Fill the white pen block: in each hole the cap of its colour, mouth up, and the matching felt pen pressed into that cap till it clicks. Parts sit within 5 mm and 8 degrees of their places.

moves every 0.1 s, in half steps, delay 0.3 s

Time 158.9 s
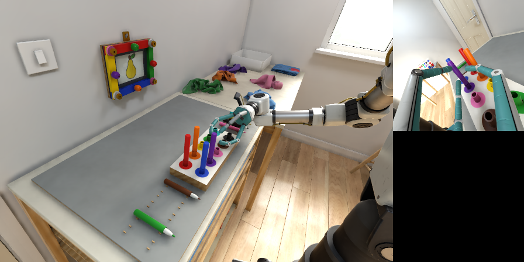C534 R529598398433516427482591537039t500474700i523513699m477513700e658568415

R533514619512518453500
R532514616512518453500
R533514612513520454500
R531514603515520455500
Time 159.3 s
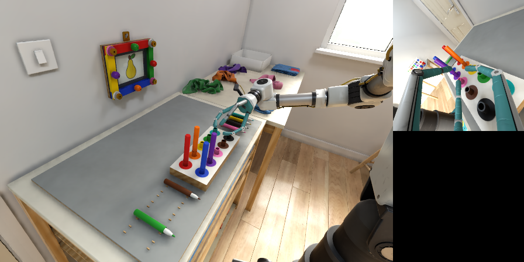C534 R533601417434536434509591541039t500474700i523513699m477513700e659554425

R530514598515522455500
R528514590516522458500
R527512584516524458500
R524512577517524459500
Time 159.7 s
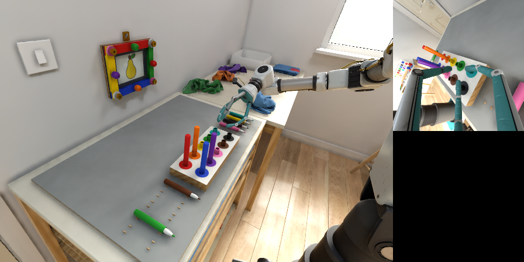C534 R539606435440557444536582544039t500474700i523513699m477513700e658542433

R522510569517526459500
R521510564517526459500
R520510558517528459500
R520510551518528461500
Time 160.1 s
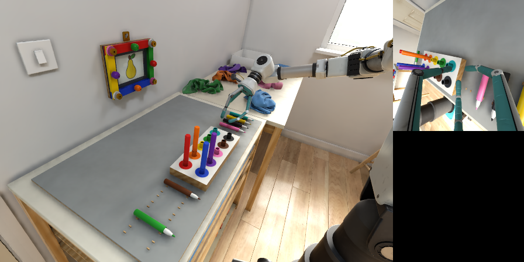C534 R543609450448574457559567545039t500474700i523513699m477513700e655534437

R517508547518530461500
R518508542518530461500
R517508540517532463500
R515508536517534463500
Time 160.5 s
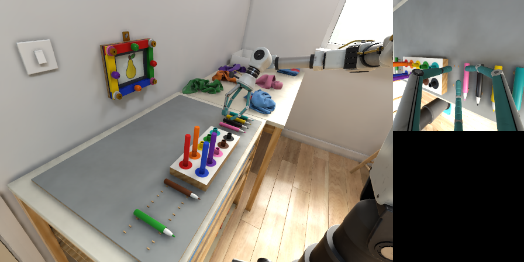C534 R547613461461587471578548539039t500474700i523513699m477513700e652531439

R514508533517534466500
R515508529517534466500
R516508527516534468500
R517508525513534468500
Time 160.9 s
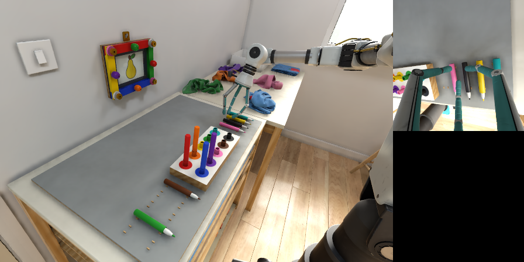C534 R551615468476596485592528528039t500474700i523513699m477513700e647531441

R516508523511532472500
R515506517510526478500
R512506510507518485500
R510508507505510492500
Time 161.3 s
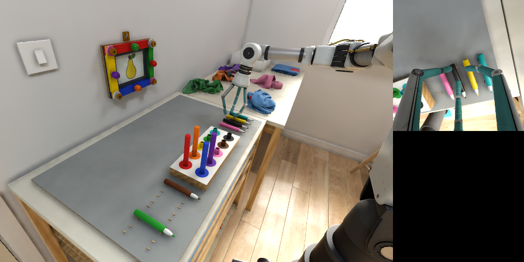C534 R554617474491600496599509511039t500474700i523513699m477513700e641534442

R506512502
R503514499
R499512497
hold
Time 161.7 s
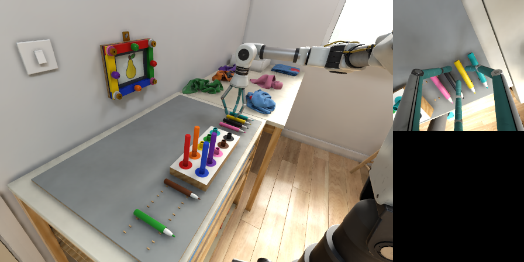C534 R557619476499600500600501501039t500474700i523513699m477513700e639535442

hold
hold
R502498497
hold
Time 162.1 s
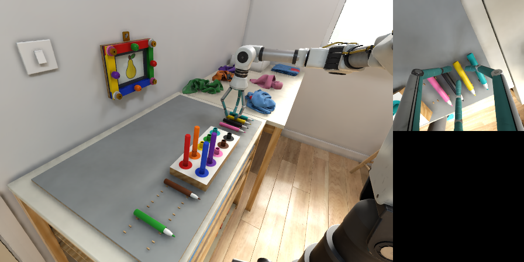C534 R556621476500600500600500501039t500474700i523513699m477513700e638536442

hold
R499514497t500506500i495497500m505497500
R499528497i491495500
R499532497t500506500i496498500
R499522497t500505500i495498500m505497500
Rt500503499i497498499m503498499
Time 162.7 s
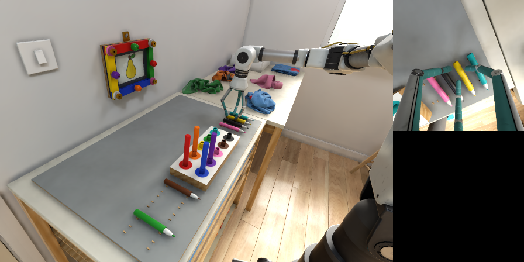C534 R557622476500600500600500501033t500477700i520511700m480512700e638537442

R502504497t500504498i494496498m505497498
Rt500505498i493496498m505497498
R499498497m505498499
R493486496498496503500
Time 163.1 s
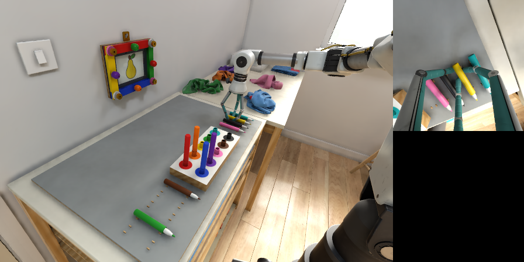C534 R556626476500600500600500501024t500482699i516509700m484508699e638538442

R486472496495490508500
R479456489491480518500
R473448480488474526500
R470448469487468532500
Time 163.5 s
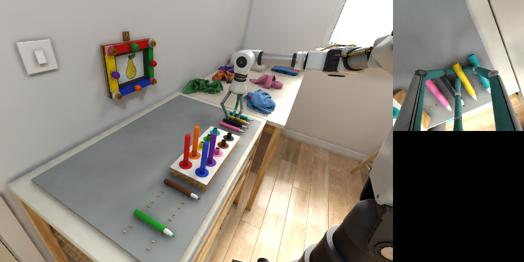C534 R556625476499600500600501502020t500484699i516510700m486507699e638537442

R469450463484468535500
R469452456483466537500
R468454453482468539500t500502500i494494498m504501499
R469454449481470540500
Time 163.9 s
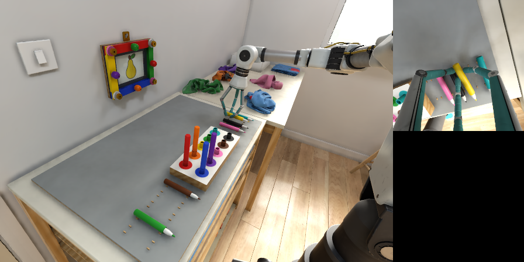C534 R551618473486599492598515516020t500484699i516510700m486507699e642534442

R468456446483470541500
R466456442483472541500t500503499i493496498m503499499
R465458439483474544500
R465460437483476544500
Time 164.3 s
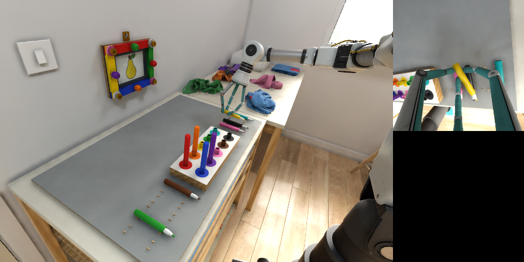C534 R544611465469593479588537530020t500484699i516509700m487507699e648532441

R466460435483476544500
R465460432485478545500
R465460429484478547500
R465462425486480548500
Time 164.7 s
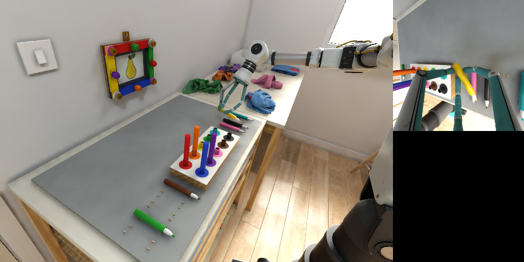C534 R538604454452581465572559537020t500484699i516510700m486507699e652533439

R465462422487482549500
R464464419489484550500
R464464419489486550500
R465466418491486551500
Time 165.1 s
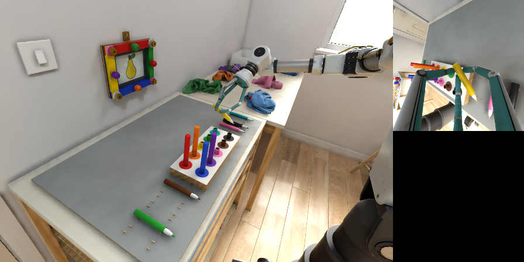C534 R531597442439563452550577539020t500484699i516510700m486506699e655539435

R466468416493488551500
R469470416495488552500
R469472416498490551500
R472476418500492552500
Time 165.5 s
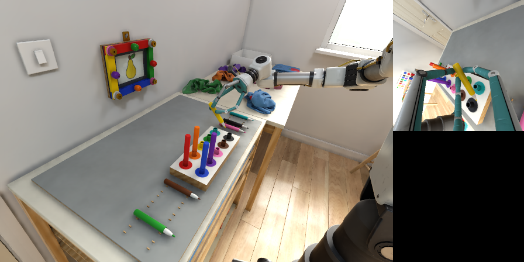C534 R525590429429542444524590537020t500484699i516510700m486506699e656552429

R474480419502492552500
R482488424506494549500
R488492430507494545500
R495498445506496535500
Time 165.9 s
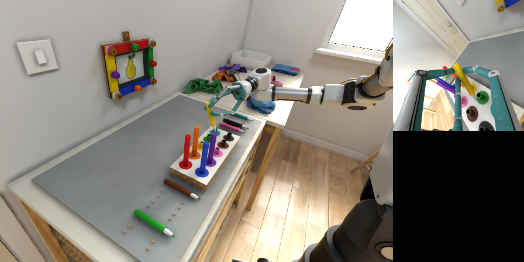C534 R519585416423521439496593537020t500484699i516510700m486506699e655567418

R500502460504498527500i494495498m504501499
R502508478
R503512488
R502514494i493496498m503499499
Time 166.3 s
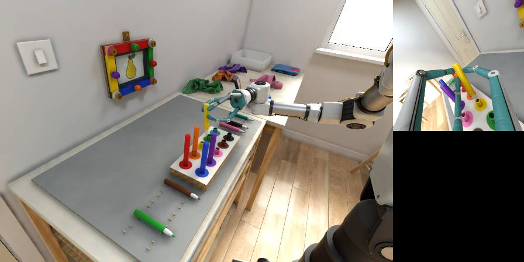C534 R517583406422504438473588539020t500484699i516510700m486506699e653577408

R500512496
R499508497
hold
hold
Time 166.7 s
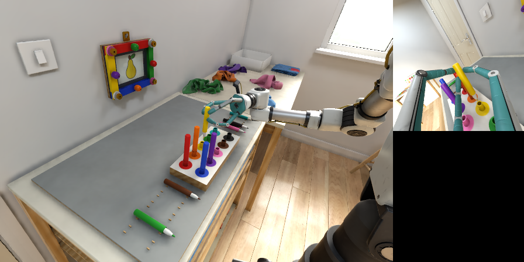C534 R518585404422501438469586540020t500484699i516509700m487507698e653579406

hold
hold
R499508497501500503500
R498520499501500506500
R498530499
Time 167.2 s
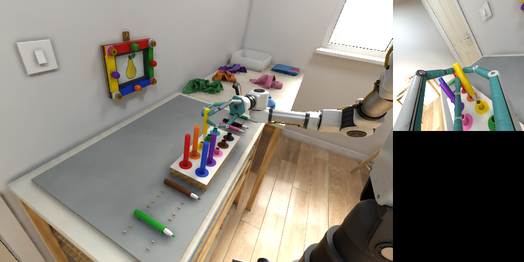C534 R518586404422501437469586540020t500484699i516510700m486506698e652579406

R498536499
R501540498501500503500
R500542496i494495498m504501499
R500536496
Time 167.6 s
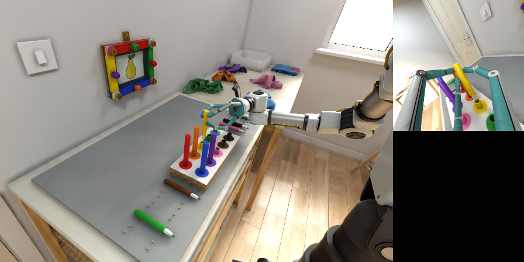C534 R517589404422499437467586540020t500484699i516510700m486506698e651582404

R500524496
R501514498
hold
hold
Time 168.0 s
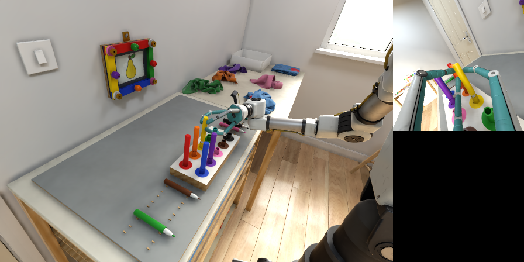C534 R517595404422499437466585540020t500484699i516509700m487507698e649584402

Ri493496498m503501500
hold
Ri492497498m502502500
Rt500501500i496498499m501501500
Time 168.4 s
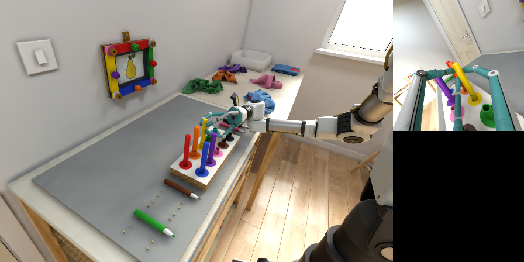C534 R517597404422499437466585540019t500484699i517508700m487506698e649584402

R501498498t500501500i499500500m500500499
R503498499t500499500i501500500m499501500
R504498500t500498500i501501500m498502500
Rt500497500i502501500
R504496500t500497500i502502500m497502500
R509496508500500496500t500493500i505503499m494505500
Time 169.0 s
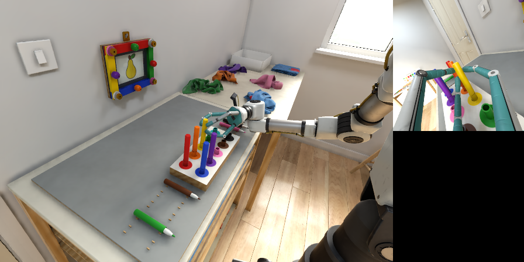C534 R517597404422499437466585540021t500484699i518509700m486506698e649584402

R514496519500502488500i503503499m494505501
R522496533500504478500t500495500m495504501
R526498548500506467500i500501500
R530500557501508458500
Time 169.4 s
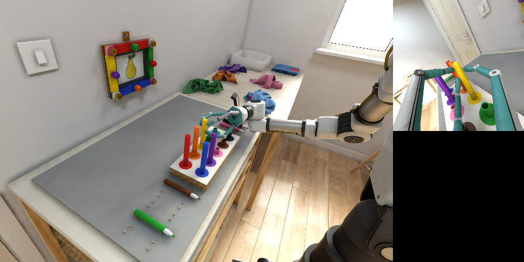C534 R518597405422500438467586540032t500477699i522511700m482510698e650583403

R531502566502510453500m499501500
R531506570503512452500
R531510570504514450500
R529512569507514449500
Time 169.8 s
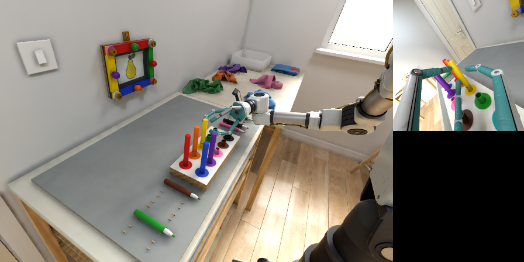C534 R522598413421514440485590541038t500474699i523513699m478512699e656573411

R528514568507516449500
R526514567508516451500
R525514564510518452500
R524514558510520452500
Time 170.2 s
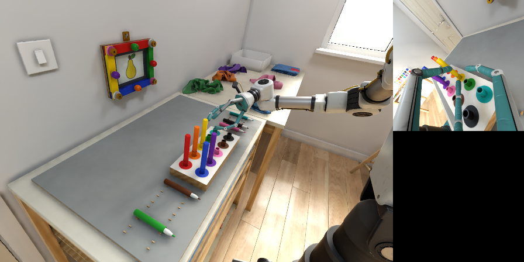C534 R527602425424536446512589543039t500474699i523513699m477513699e660559422

R523514553512520453500
R520512546512522453500
R518512542513522454500
R518510538512524455500
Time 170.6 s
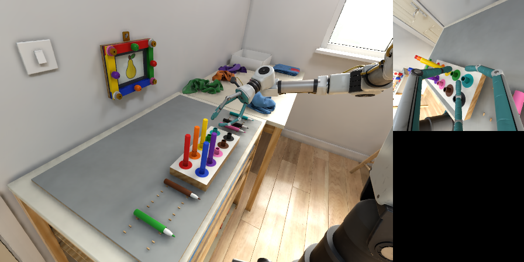C534 R531606436432558456540580544039t500474699i523513699m477513699e660544431

R518510535512524455500
R515510531512526455500
R515510529512528455500
R513510525513530458500
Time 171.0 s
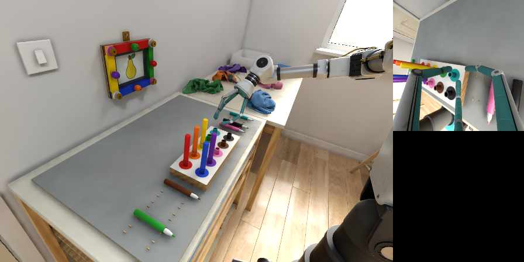C534 R535610444444576467563564543039t500474699i523513699m477513699e656534437

R512510522513530458500
R511510519513530458500
R511510519513532458500
R511508517513534461500
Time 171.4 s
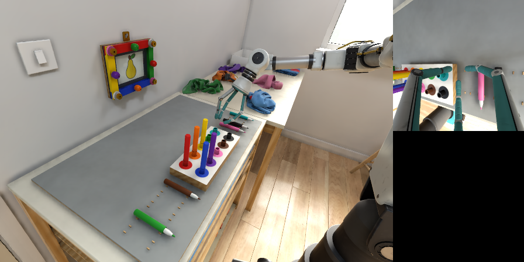C534 R538613450460589480582545535039t500474699i523513699m477513699e651533439

R512508515513536461500
R511508512511534464500
R512510510510532466500
R512508508507528471500
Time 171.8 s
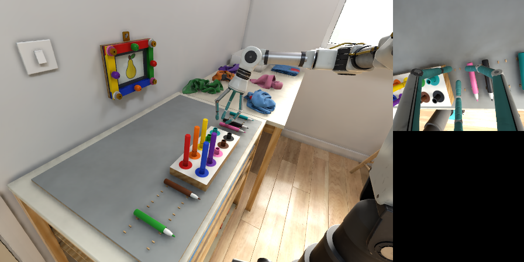C534 R541616454478597491595523522039t500474699i523513699m477513699e643537441

R512508503505522477500
R509508501504514486500
R507512500
R503514499
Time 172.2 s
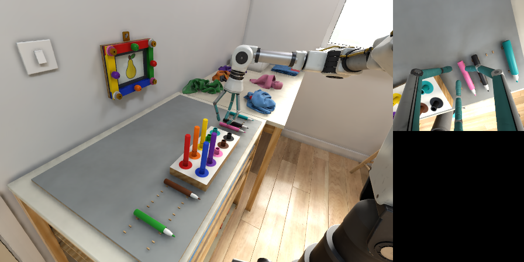C534 R544618456495600498600505506039t500474699i523513699m477513699e635540441

R501514498
R499510497
hold
hold
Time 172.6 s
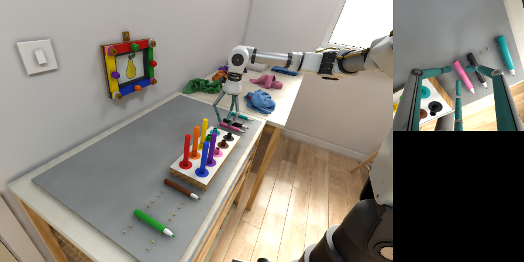C534 R546620457500600500600500501039t500474699i523513699m477513699e633541441

hold
R500516496t500502500i498499500m502499500
R499532494500502500500t500507500i493496500m507496500
R499534494t500501500i498499500m502499500
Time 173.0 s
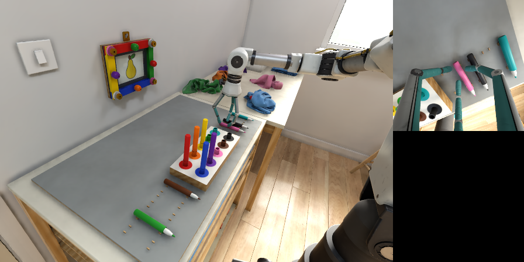C534 R545621457500600500600500501039t500474699i523513699m477513699e633542441

R499522497t500503500i495497499m505497499
Rt500502500i497499500m502499500
R501502498i496498500m503498500
Rt500504501m503499501
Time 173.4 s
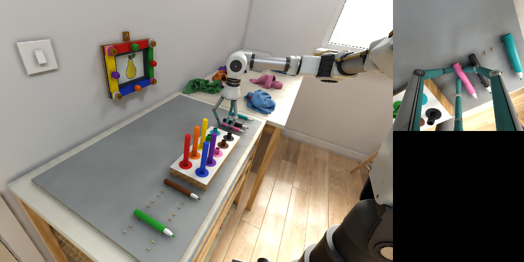C534 R545626457500600500600500500030t500478699i518510699m482510699e633544440

R499500497500498500500t500501500i499499500m501500500
R498488496498494503500t500503499i495497499m505498499
R497476493496488507500m504497498
R494460487490480515500t500504499i494497498m506497498
